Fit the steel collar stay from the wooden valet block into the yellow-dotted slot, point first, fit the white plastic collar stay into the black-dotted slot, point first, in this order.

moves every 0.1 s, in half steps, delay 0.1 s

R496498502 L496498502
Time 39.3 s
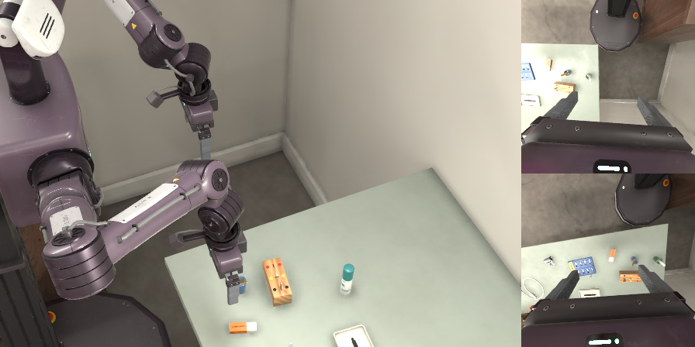C549 R483847481500600500468500595110e430761432 L469831560500600500468500595110e407733607

hold
R498500501502500499500
R499500498
R501502497504500500500
R501504497509500500500
R504508498511498499500
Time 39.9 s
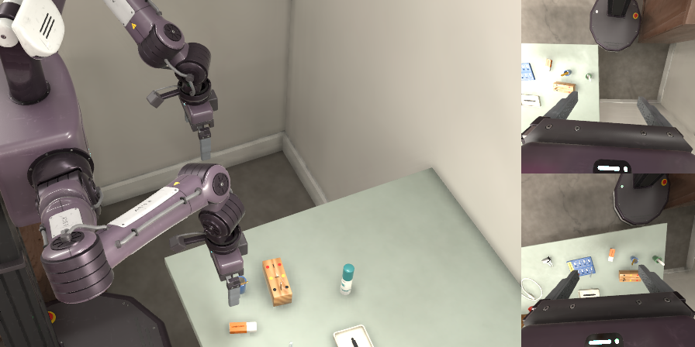C549 R484848480500600504468496595110e428764430 L469831560500600500468500595110e407733607

R504510500513498500500e497532481
R505512502515496499500e496540479
R506516504515494499500e498544479 L498500501
R506518508518492500500e501548479
R507522514520490499500e504552482
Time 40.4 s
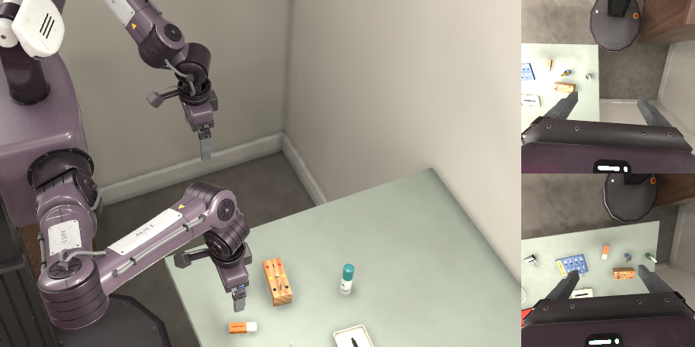C549 R486853481500598519464482591110e426774424 L469831560500600500468500595110e407733607

R506526521520488499500e506558481
R506528526520486499500e513560487
R506530535519482497500e521562492
R508532543519478497500e530562496
R507532550519476497500e534558501
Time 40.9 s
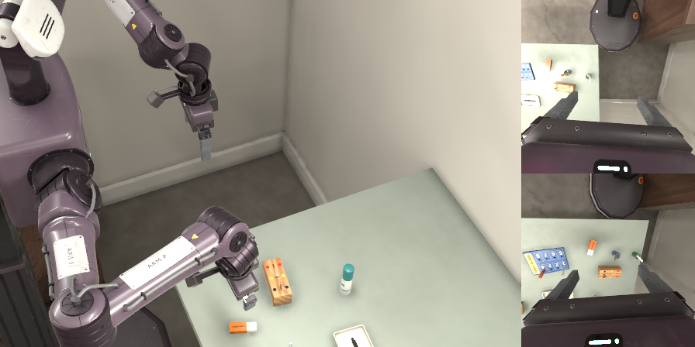C549 R489861489497593537450466579110e430790421 L469831560500600500468500595110e407733607

R507530555518472495500e540556504
R506530560515468495500
R505528563512466492500
R502528562509464491500e556534526 Le504502496
R504524561506462490500e559522528
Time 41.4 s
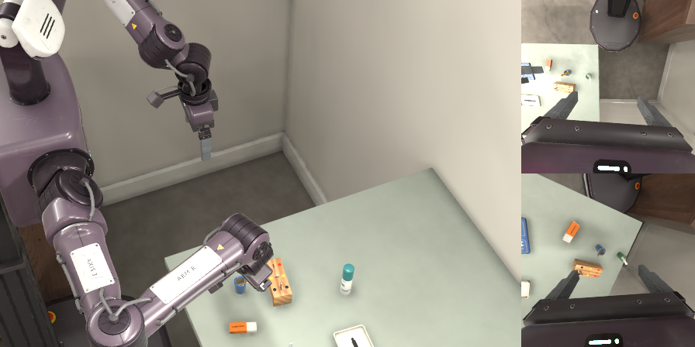C549 R492870504488588547427460556110e443803425 L469831560500600500468500595110e407733607

R508520561503458487500e562512538
R506520553498460487500e563504540
R507520541495462487500e556492539
R512516532495462485500e554486540
R515512521491462482500e548476543 Le508498498
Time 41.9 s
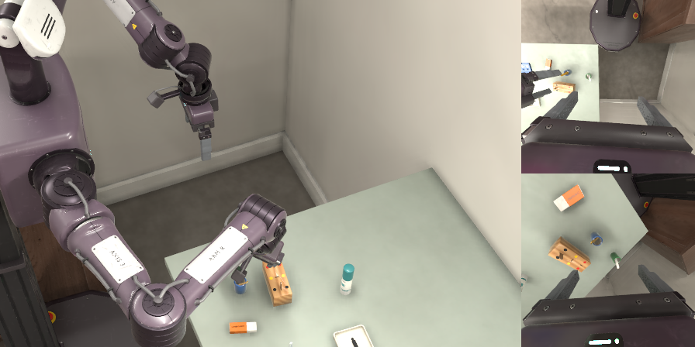C549 R496875517482590540407471524110e459803435 L469831560500600500468500595110e407733607

R518510513487464482500e546468542
R522506504485468483500e539464545
R527502495485470483500e531458540
R530498489483472484500e526458534
R532494484483476484500e522460534
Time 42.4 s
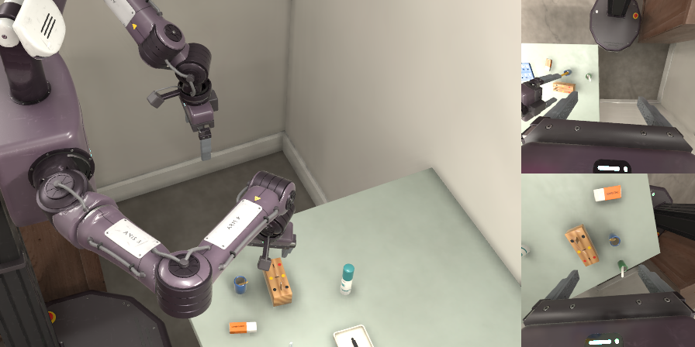C549 R503877517487597521401487496110e468792445 L469831560500600500468500595110e407733607

R532492479483480484500e516460532
R531488478484482486500e512462528
R529486477485484488500e509464527
R527486478486488489500e507468523
R522488482489490492500e505474520
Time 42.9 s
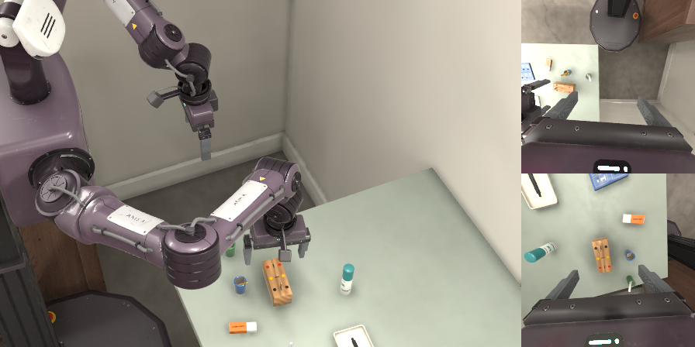C549 R512875511497600505402498481110e471782451 L469831560500600500468500595110e407733607

R517490485492492493500e504480516
R510490488493496495500
R504492494496498497500
hold
hold
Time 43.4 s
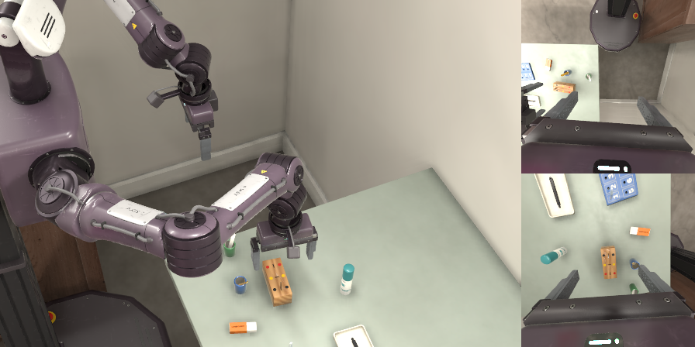C549 R515873508500600500403500477110e471779453 L469831560500600500468500595110e407733607

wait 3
R495498503
R495496503
hold
R496498502
hold
R496500502500500500460
R498514501500500500460
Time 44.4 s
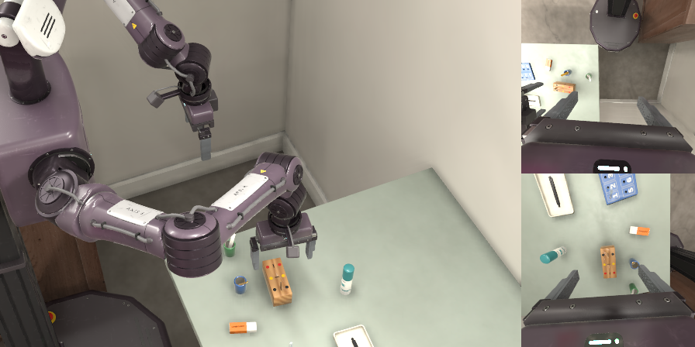C549 R515873508500600500403500476110e471779453 L469831560500600500468500595110e407733607

R498530501500500500460
R496546500
R496554502499500498460
R496554502499500498460e513532507
R498546501500500500460e511534504
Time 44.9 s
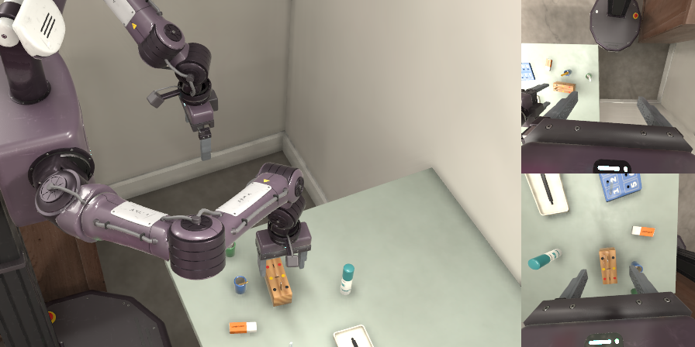C549 R514884508500600500403500476063e474785455 L469831560500600500468500595110e407733607

R497534499500500500463e509520509
R496520500e505510506
R496508502
hold
hold
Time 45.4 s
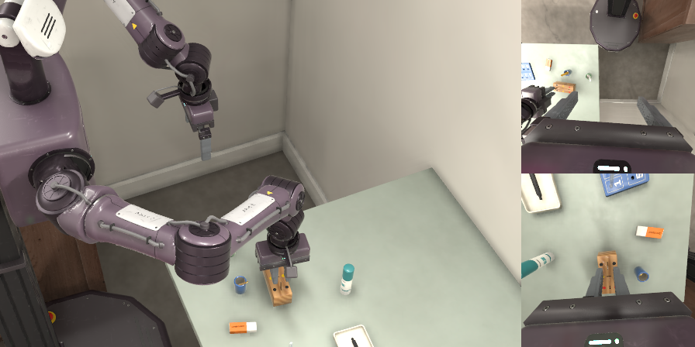C549 R514891508500600500403500476018e475788455 L469831560500600500468500595110e407733607

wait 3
R498504501
R498512501e504514504
R497520499e505526502
R497524499
R497524499
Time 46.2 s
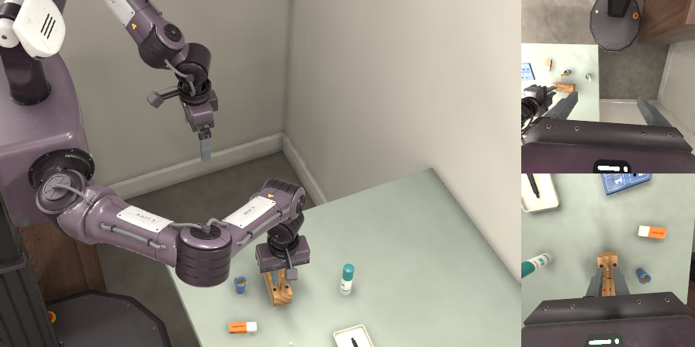C549 R515895508500600500403500477018e475792455 L469830560500600500468500595110e407733607

R498518501
hold
hold
R496498502499500498482
hold
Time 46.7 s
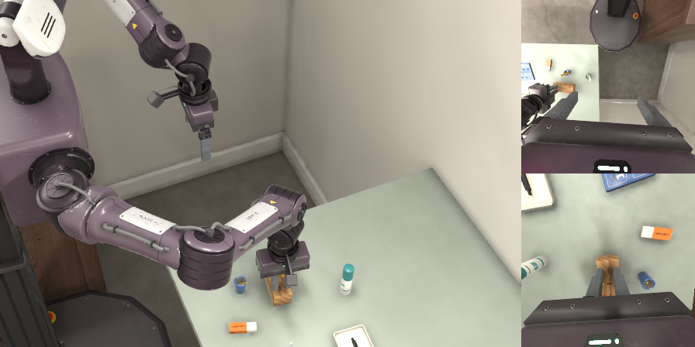C549 R515898508500600500403500476018e476793456 L469831560500600500468500595110e407733607

R498498501500500500500
hold
hold
hold
hold
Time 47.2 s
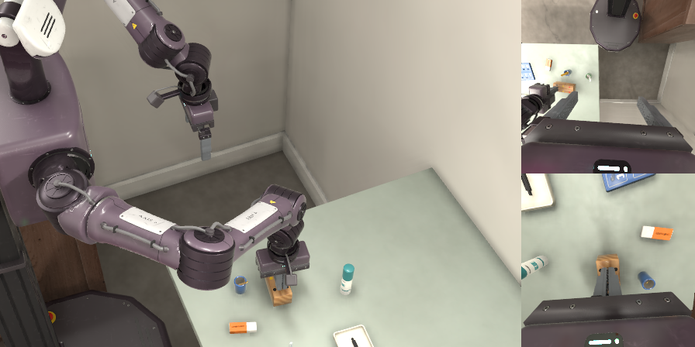C549 R515898508500600500403500476000e476793456 L469831560500600500468500595110e407733607

hold
R497490499
R497482499
R496470502
R496462502
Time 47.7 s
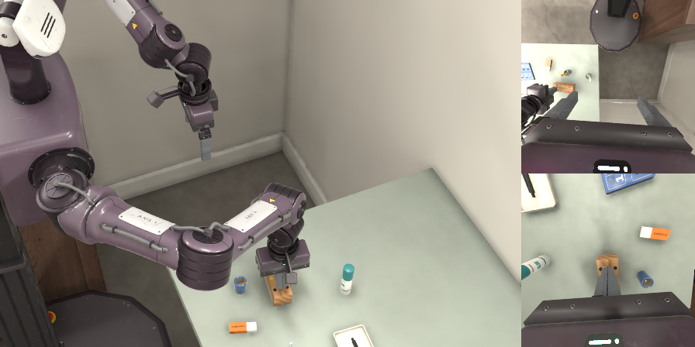C549 R515895508500600500403500476000e475792455 L469831560500600500468500595110e407733607

R496458502
R497460504500498500500
R497470504500486500500
R496482506500472500500
R495490507500460500500
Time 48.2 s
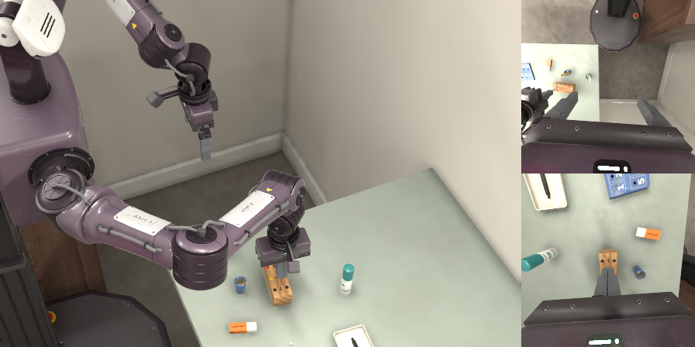C549 R514886509500600500406500466000e474789453 L469831560500600500468500595110e407733607

R496494509500454500500e505488513
R496496509500452500500
R496498509500450500500
R494498510500450500500
R496498509500450500500
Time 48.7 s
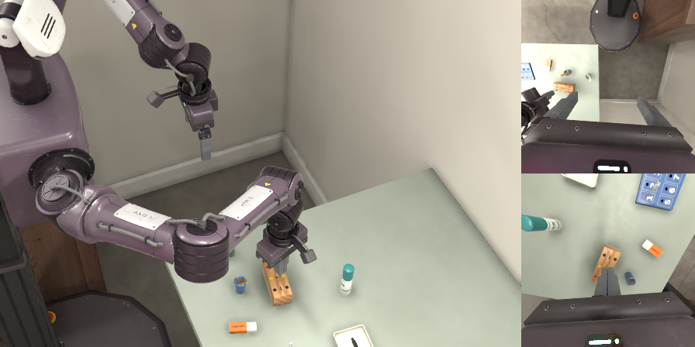C549 R514886511500600500431500427000e475786455 L469831560500600500468500595110e407733607

R496498511500450500500
R496500511499450498500e505488515
R496500509499450498500
R494498510500452500500e505498511
R494498510500450500500e505508506
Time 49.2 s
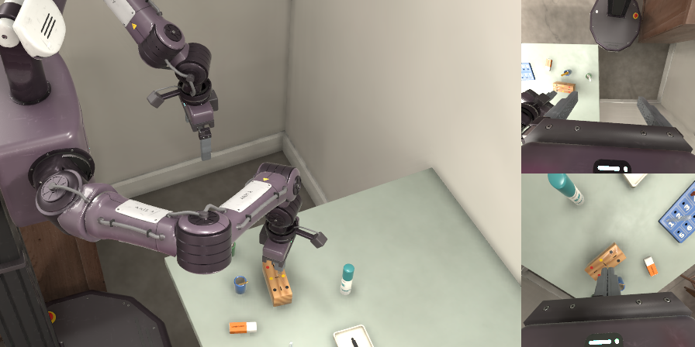C549 R513886513500600500472500404000e476784458 L469831560500600500468500595110e407733607

R496498509500450500500e505508506
R496498509500450500500e505500509
R496500509500452500500
R496506509500462500500
R496508506500472500500
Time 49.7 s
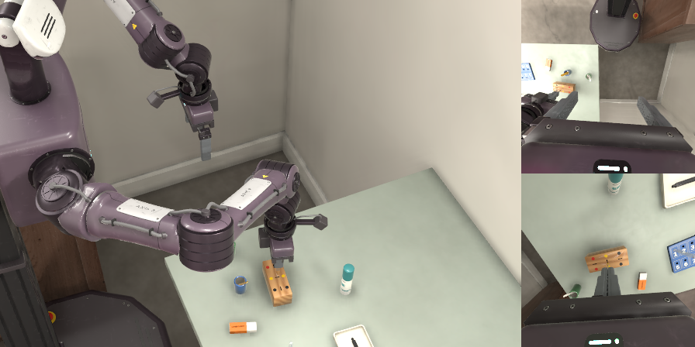C549 R513887516500600500517500401000e477785460 L469831560500600500468500595110e407733607

R496506502500486500500
hold
Re502508499
hold
hold
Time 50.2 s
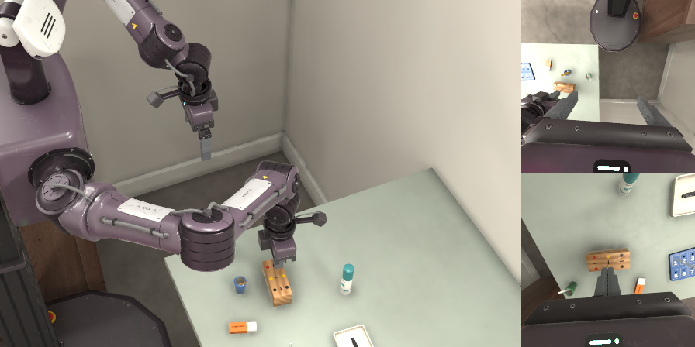C549 R513888516500600500523500403000e477786460 L469831560500600500468500595110e407733607

hold
hold
R496498502500498500500
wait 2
R498498501
R498500501499500498500
R497502499
